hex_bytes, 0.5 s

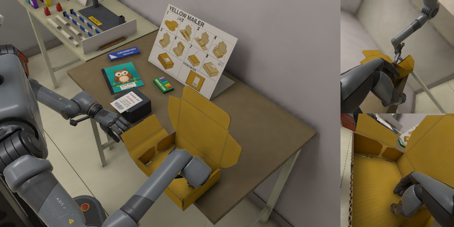R 72 995 636, 3 100 0, 6 0 100, 28, tips 15 24 123, 25 66 124, 6 70 124, -15 71 121. L -195 981 809, 55 75 -37, -62 66 43, 47, tips 17 -15 123, 26 -78 125, 6 -78 125, -15 -79 121. Base. Camera 1833, 0 72 69, 100 0 0

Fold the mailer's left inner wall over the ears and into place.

80080C801800800800B6B80180F80980080080080080080080080080064E31D7D463E87C8BA8148008008008008008008007ED7F8800800800800800800
